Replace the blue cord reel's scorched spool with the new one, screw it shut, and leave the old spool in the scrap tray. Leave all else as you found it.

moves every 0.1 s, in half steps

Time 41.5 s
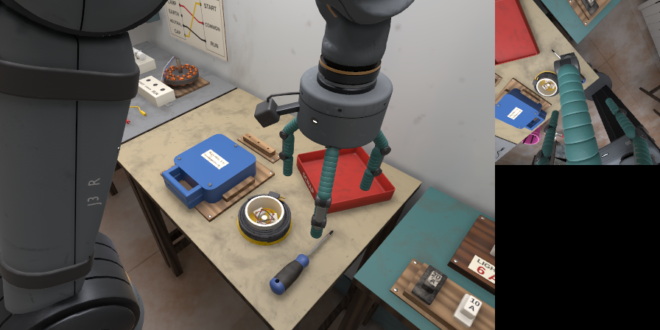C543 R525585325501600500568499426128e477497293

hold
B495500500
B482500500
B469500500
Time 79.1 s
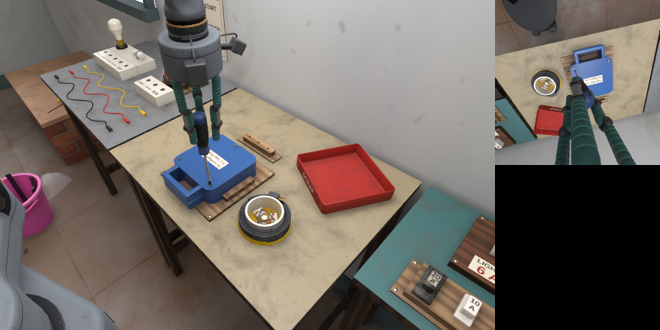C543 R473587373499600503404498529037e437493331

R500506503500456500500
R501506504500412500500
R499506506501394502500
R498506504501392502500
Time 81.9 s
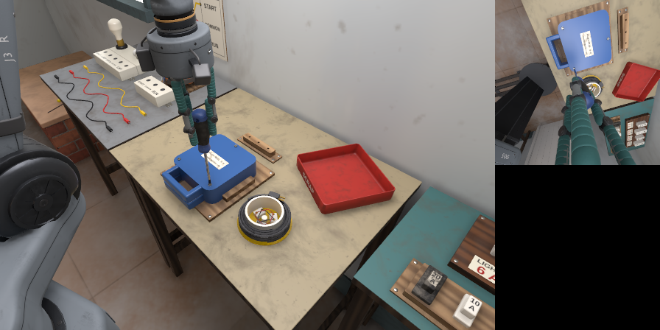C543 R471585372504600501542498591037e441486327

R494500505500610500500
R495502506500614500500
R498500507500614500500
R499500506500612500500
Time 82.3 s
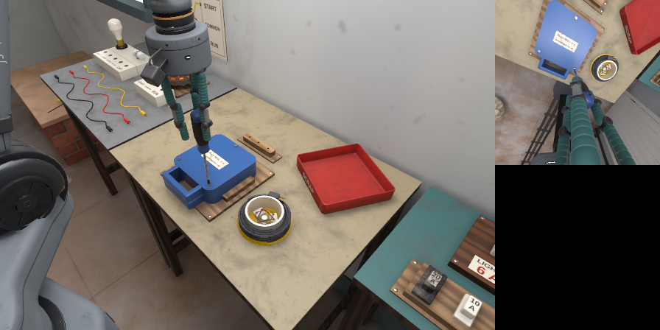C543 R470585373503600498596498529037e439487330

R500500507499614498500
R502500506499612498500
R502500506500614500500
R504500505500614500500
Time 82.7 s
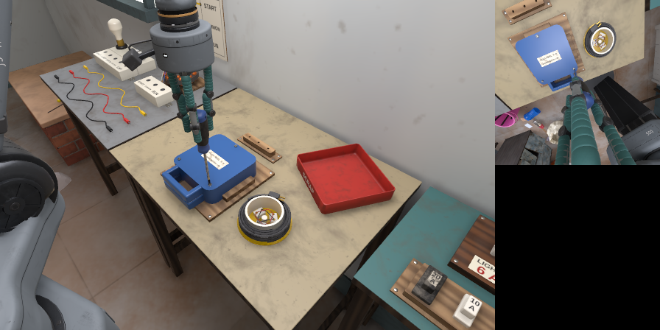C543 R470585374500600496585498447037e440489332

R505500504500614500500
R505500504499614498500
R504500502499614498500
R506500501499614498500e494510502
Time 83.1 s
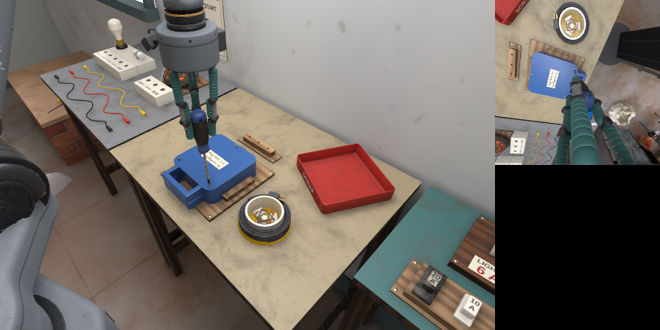C543 R471585375497600497515498401037e440491333

R506500498500614500500
R506500498500616500500
R506500498499612498500
R505500496497614500500
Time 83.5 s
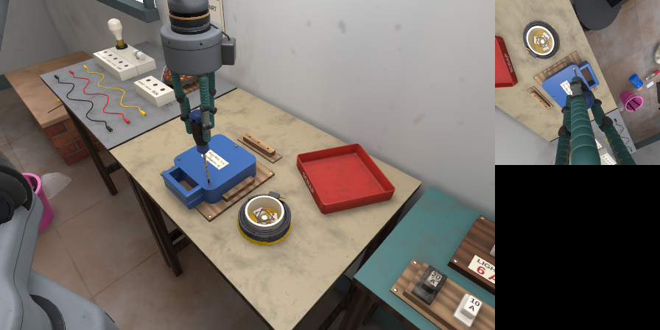C543 R473585374496600501435498424037e439492332

R504498495499612498500
R502498493499614498500
R500500493499614498500
R499502496498608501500
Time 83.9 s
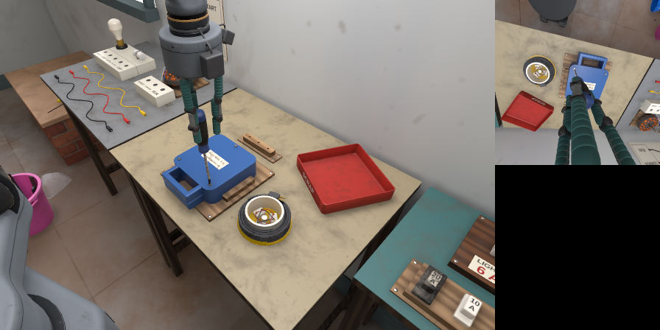C543 R473585373498600503400498499037e437492330

R500504497498568501500
R500506497
R500508500
R500508500500500500500
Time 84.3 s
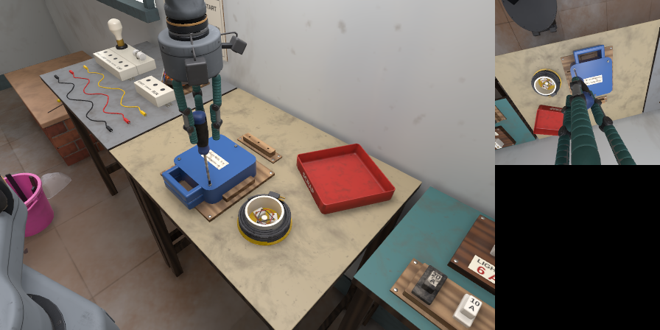C543 R473586373499600503404498528037e437492330

hold
R500504500
hold
hold
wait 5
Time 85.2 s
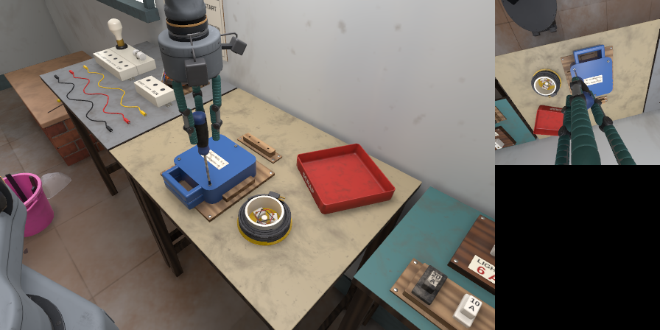C543 R473586373499600503404498529037e437493330

R500506503500456500500
R501506504500412500500
R499506506500392500500
R498506504501392502500
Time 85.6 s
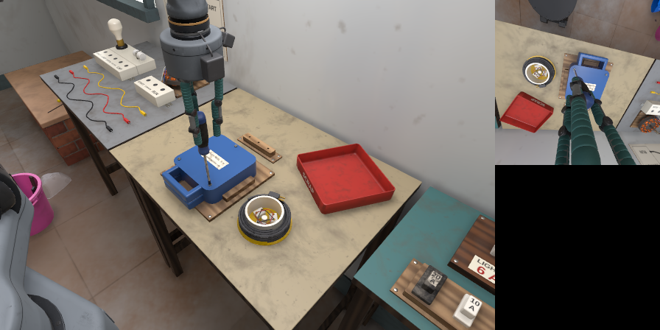C543 R473586374498600502402498478037e438492332

R495506504501392502500
R495506504500392500500e501504509
R495506504500392500500
R494506502501392502500
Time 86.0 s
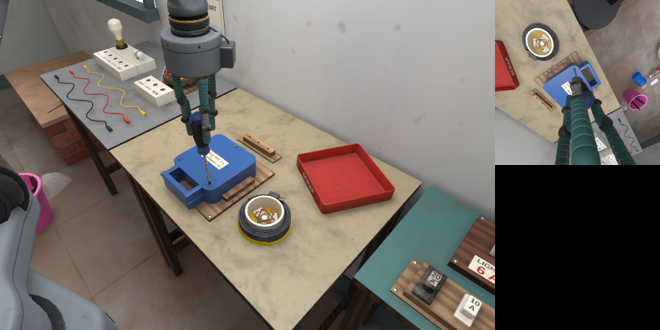C543 R472586375497600500447498415037e439492333

R493506500501392502500
R494506499501392502500
R494506499500392500500
R493506498498392501500
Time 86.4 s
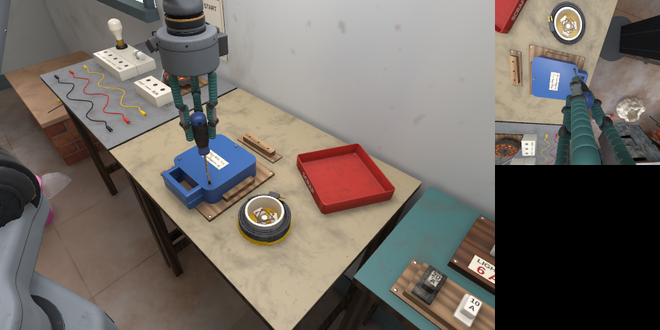C543 R471586375499600498525498403037e439491333

R495506496498392501500
R496506495500392503500
R496506495500392503500
R496506495498394501500
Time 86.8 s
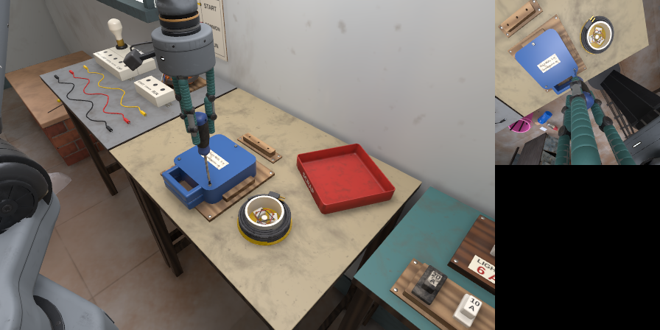C543 R470586374501600497587498450037e439489332

R497506492498394501500
R499506491498392501500e497496492
R500506493498392501500e498496494
R501506494498392501500
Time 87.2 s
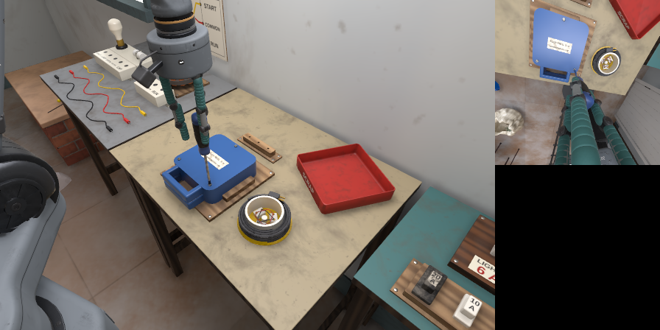C543 R470586373503600499596497526037e439488330

R502506493498392501500
R505504494498392501500
R504504495498392501500
R505504496497400500500
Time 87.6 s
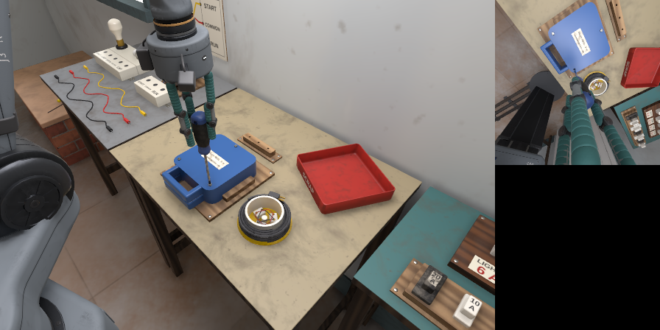C543 R471586372503600502548497588037e441486327

R502496499497446500500
R499488498498498501500
R497488500497552500500
R497494502499594498500
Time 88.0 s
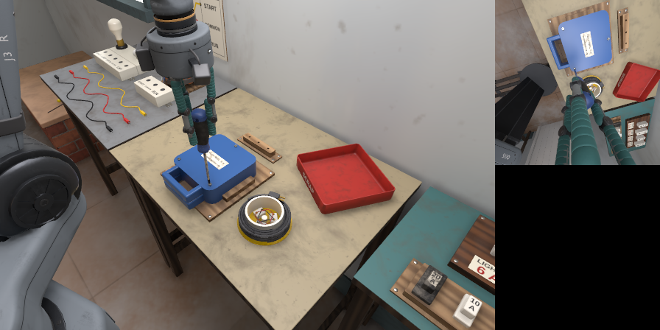C543 R471585372503600501542498591037e441486327

R495500504499610498500
R495502506500614500500
R496500505500614500500e489510515
R499500506500614500500
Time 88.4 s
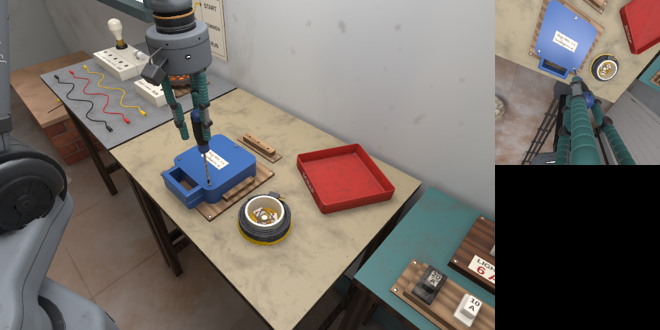C543 R470585373502600498596498529037e439488330

R499500506499614498500
R502500506499614498500
R502500506499614498500
R502500506500614500500
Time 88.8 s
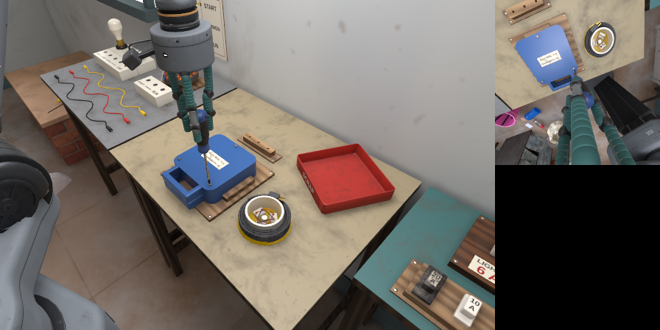C543 R470585374500600496585498447037e439489332

R504500505500614500500
R505500504499612498500
R507500502499612498500
R507500500499614498500
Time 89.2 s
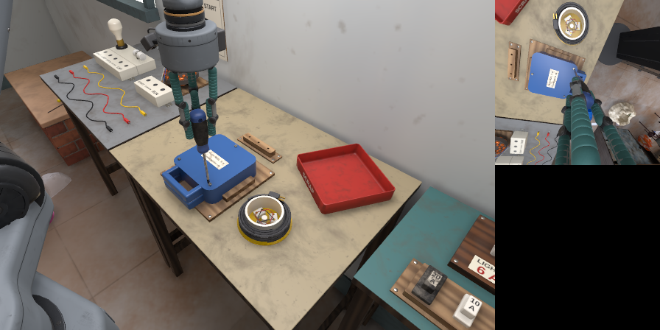C543 R471585375497600497515498401037e440491333

R506500498500614500500
R506500498500614500500
R506500498499612498500
R505500496499614498500
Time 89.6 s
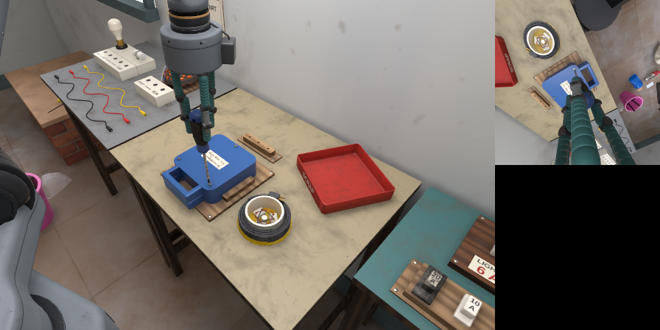C543 R473585374496600501435498424037e439492332

R502500496499614498500
R502498493497612500500e485508493
R502500493497612500500
R498502494498606501500
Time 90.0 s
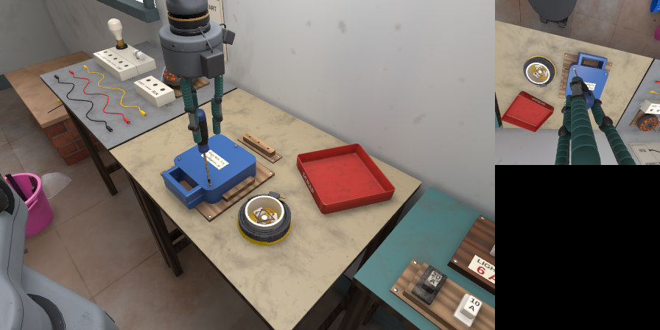C543 R473585373498600503400498499037e437493331

R499504496500568500500
R499506498
R500508500
R500508500
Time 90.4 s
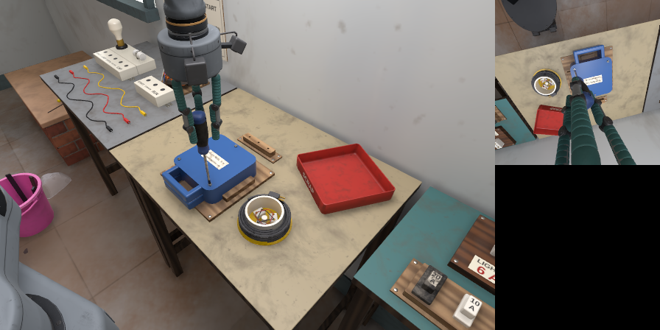C543 R473586373499600503404498528037e436493330

R500504500500500500500
R500504500
hold
hold
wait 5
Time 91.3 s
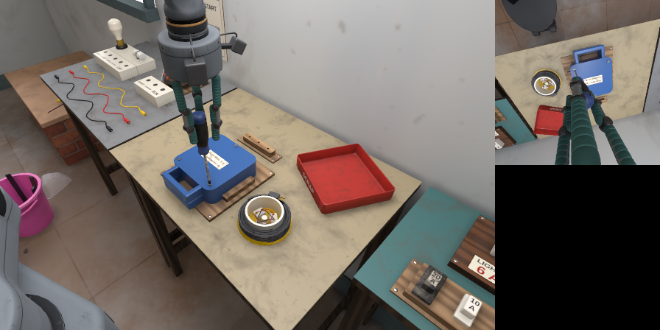C543 R473586373499600504404498529037e436493330

R500506503500456500500
R499506506500412500500
R499506506500394500500
R499506506501392502500
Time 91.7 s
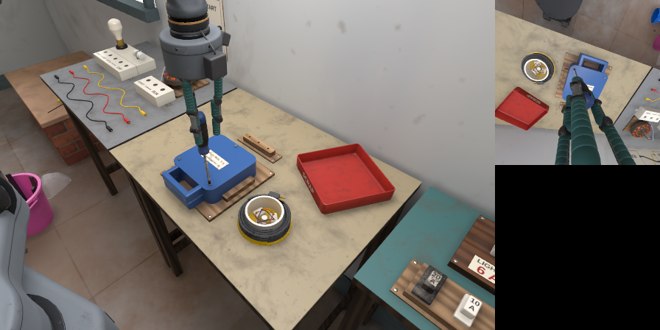C543 R473586374498600502405498468037e438493332

R498506504501392502500
R495506504500392500500
R494506505500392500500
R494506502501392502500
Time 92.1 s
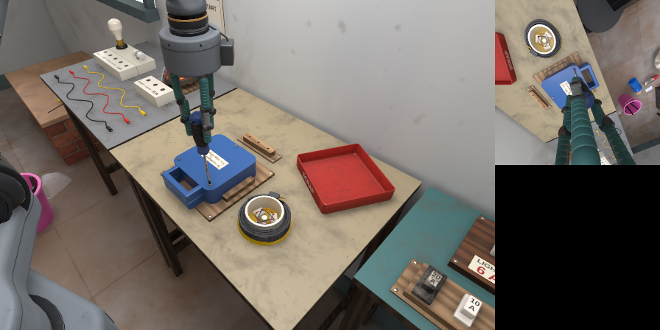C543 R472586375497600499456498410037e439492333

R496506501501390502500
R494506499501392502500
R494506499501392502500
R493506498500394500500
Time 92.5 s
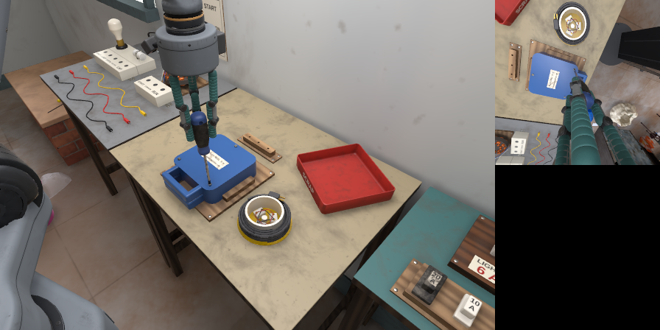C543 R471586375499600498534499406037e439491333

R493506498498394501500e494500502
R495506496498392501500
R496506495498392501500
R497506492500392503500
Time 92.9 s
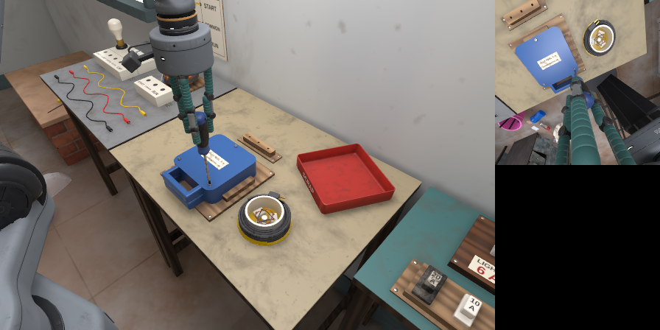C543 R470586374502600497591498458037e438490332

R500506493500392503500
R500506493498392501500
R500506493498392501500
R501506494498392501500
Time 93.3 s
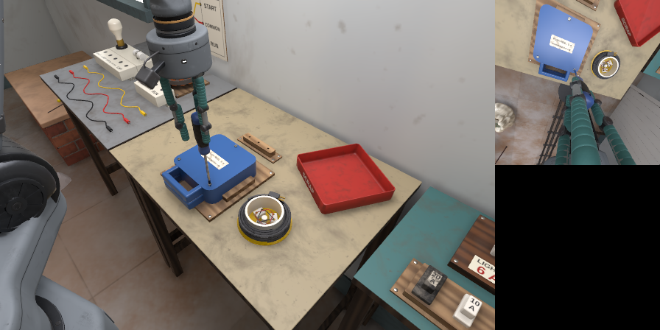C543 R470586373503600499593497536037e439488330

R502506493498394501500
R504504495498392501500
R504504495498392501500
R505504496498402501500e506498495
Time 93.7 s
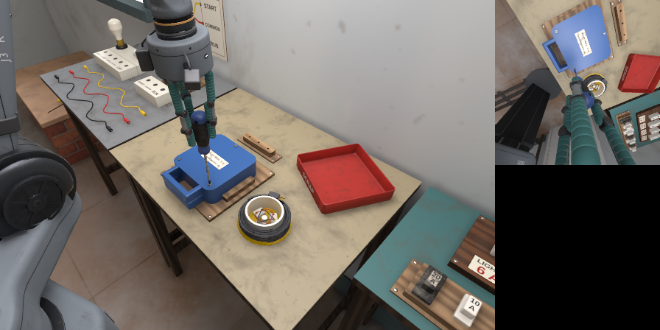C543 R471586372503600502540497592037e441486327

R503496498500444500500
R499488498499496498500
R496488501497552500500
R495494504498594501500
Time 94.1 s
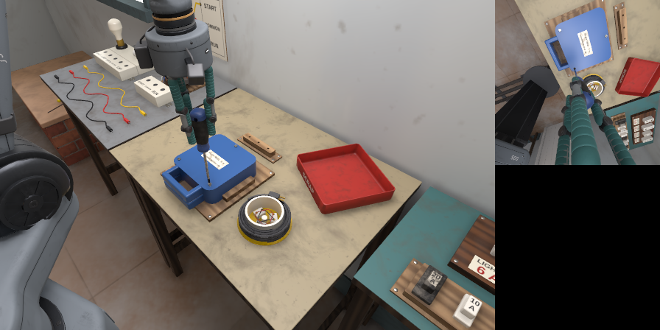C543 R470584372503600500551498586037e440486327

R496500505499612498500
R496500505499612498500
R496500505500614500500
R499500506500614500500
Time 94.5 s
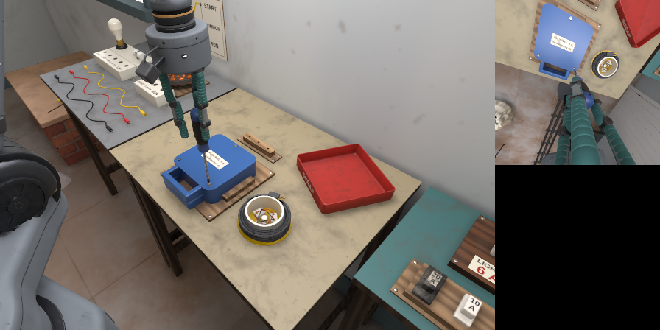C543 R470584373502600498598498519037e438488330

R501500504499616498500
R502500506499614498500
R502500506500614500500
R502500506500612500500
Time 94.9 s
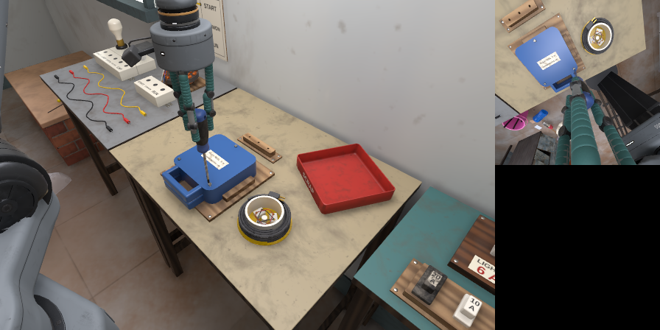C543 R470584374500600497578498438037e439489332

R505500504499614498500
R505500504499614498500
R505500504500612500500
R506500501500614500500
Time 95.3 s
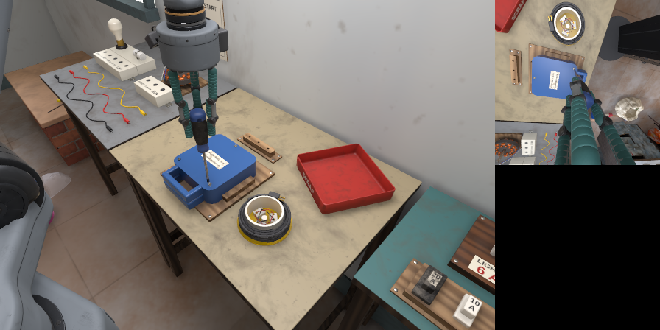C543 R471585375497600498504498400037e440491333

R506500498499614498500e493508498
R506500498499614498500
R505500496499614498500
R505500496499612498500
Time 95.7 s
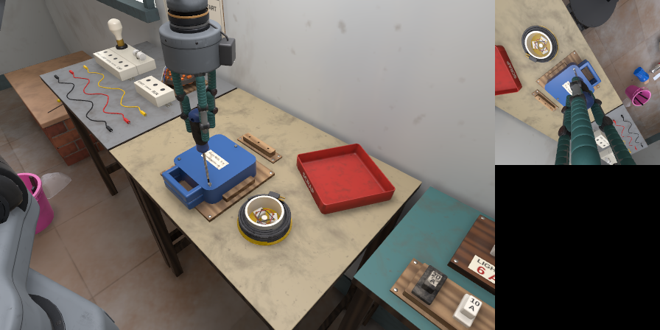C543 R473585374497600501427498432037e439492332

R504500495497612500500
R504500495497614500500
R501500494499614498500
R498500494500604500500
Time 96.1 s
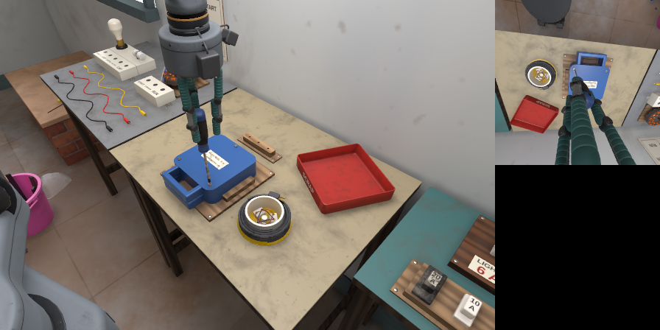C543 R473585373498600503400498509037e437492331

R499502496500568500500
R502506499
R500510500
R500508500500500500500
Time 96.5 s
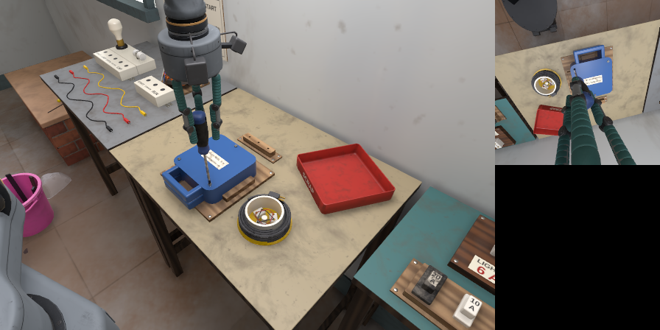C543 R473586373499600503404498528037e436493330

R500504500
hold
hold
hold
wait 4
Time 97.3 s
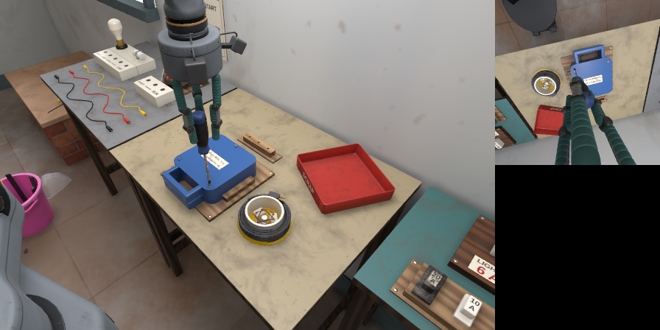C543 R473586373499600504404498529037e436493330

R500506503500456500500
R499506506500412500500
R499506506500394500500
R499506506500392500500
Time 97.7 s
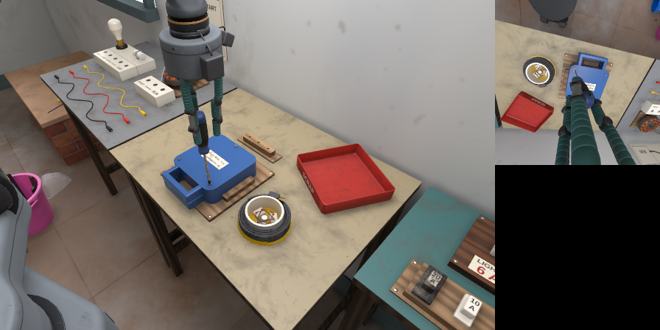C543 R473586374498600502402498478037e438492332

R496506505501392502500e503506508
R495506504501392502500
R492506503502392499500
R494506502500392500500
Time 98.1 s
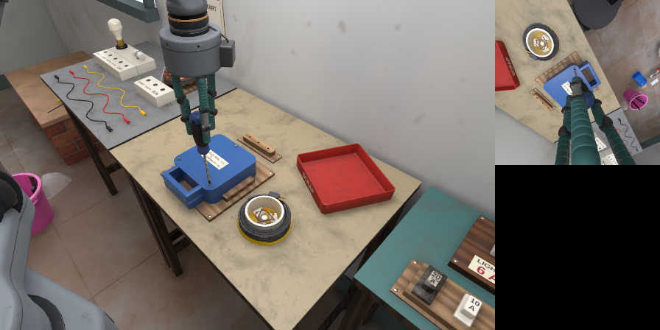C543 R472586374498600500447499415037e438493333

R494506502500392503500
R496506501500392503500
R493506498501390502500
R493506498501392502500
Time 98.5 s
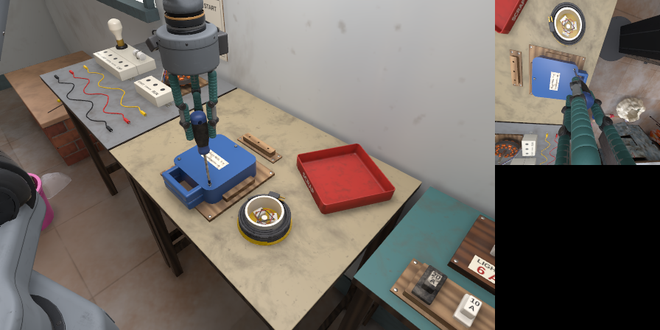C543 R471586375498600498525499403037e439491333

R493506498500392500500
R495506496498392501500
R496506495500392503500
R498506494500392503500
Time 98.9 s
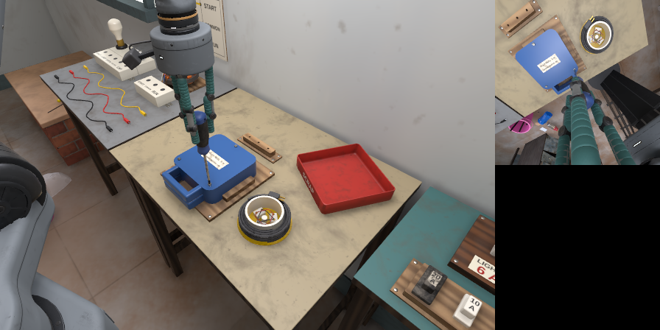C543 R470586374501600497586498449037e438490332

R500506493498392501500
R500506493498392501500
R500506493498392501500
R502506493498392501500e500496493
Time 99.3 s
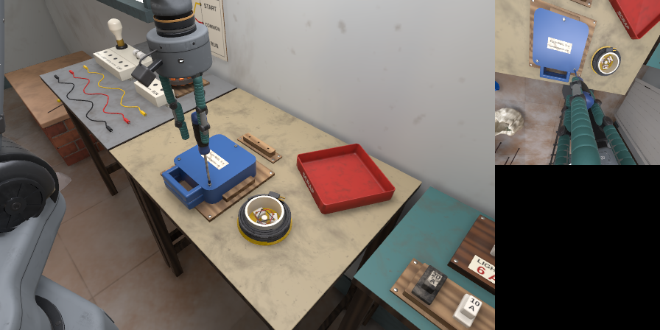C543 R470586373503600499596497526037e439488330

R502506493498392501500
R504504495498392501500
R504504495498390501500
R505504496498400501500
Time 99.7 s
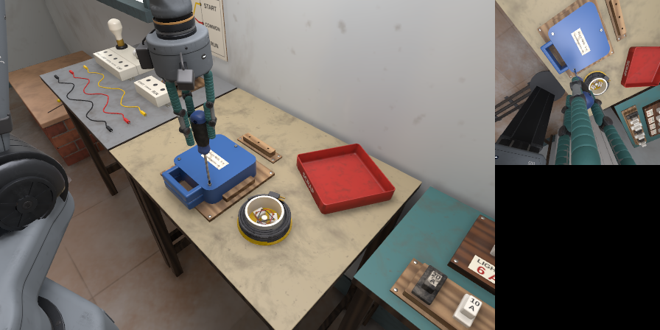C543 R471586372503600501548498587037e440487328

R503504498500436500500
hold
hold
R499504498498498501500
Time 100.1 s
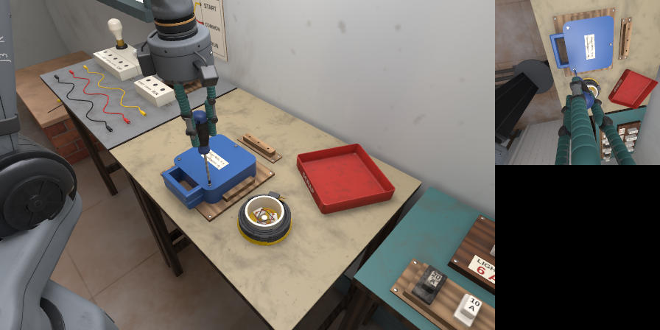C543 R471586372503600502523497597037e441486327

hold
hold
hold
hold
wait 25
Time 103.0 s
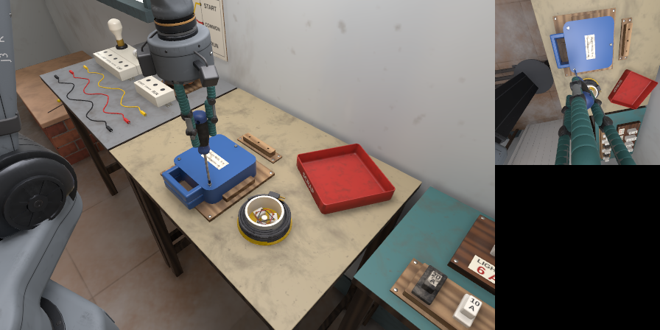C543 R471586372503600502522497597037e441486327

R500492500498506501500
R499478498498518501500
R499472498500544500500
R497474500502570499500
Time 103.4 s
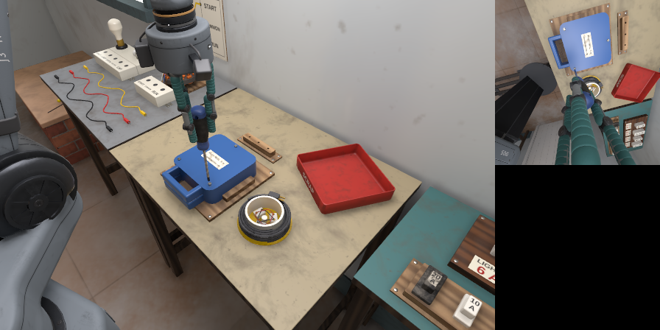C543 R471582371503600501538498592037e440486326

R499480506501588502500
R501484514501598502500
R506492522501602502500
R507498527503600500500
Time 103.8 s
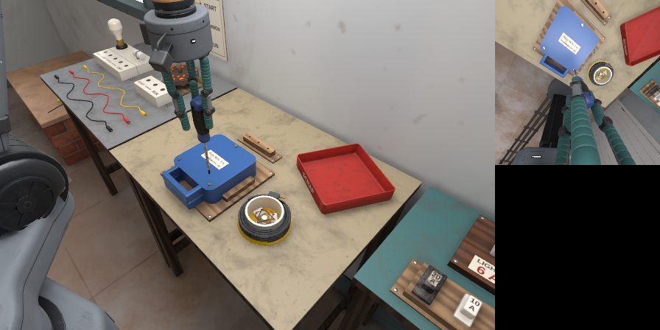C543 R471579374502600501589498545037e439487328

R508500531503600500500
R508500531503602500500
R509502533504604502500e503518528
R511500532504602502500
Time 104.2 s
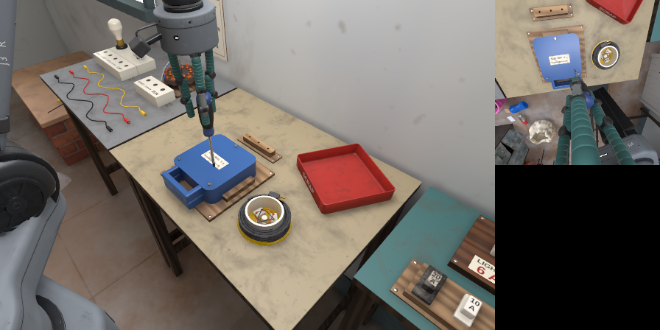C543 R473579381502600501596499470037e440490334

R512500533503602500500
R513500535503602500500
R513500535501602502500
R514500532501602502500
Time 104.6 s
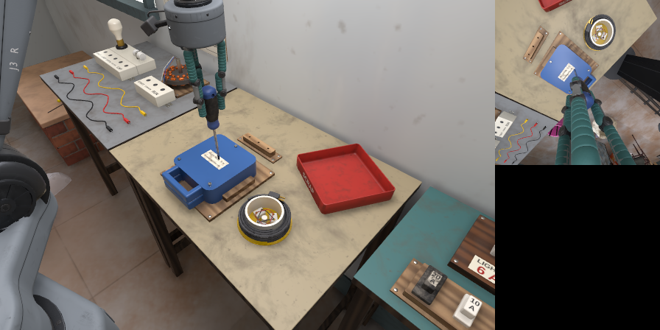C543 R476579388501600501547501412037e443494340

R514500532501602502500
R515500534502602503500
R516500533501602502500
R518500531501602502500
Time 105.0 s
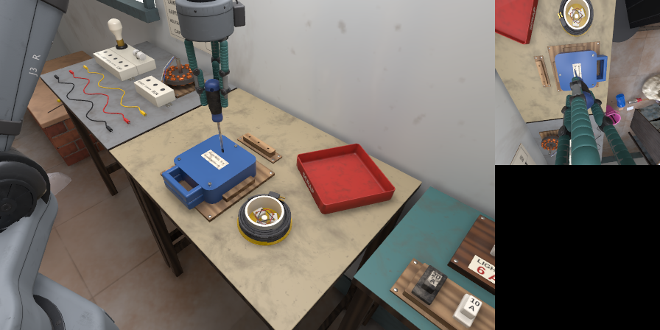C543 R479579395500600502473502404037e447500346

R518500531501602502500
R517500530501602502500
R518500529501602502500e516534525
R517500527500602503500e515540524
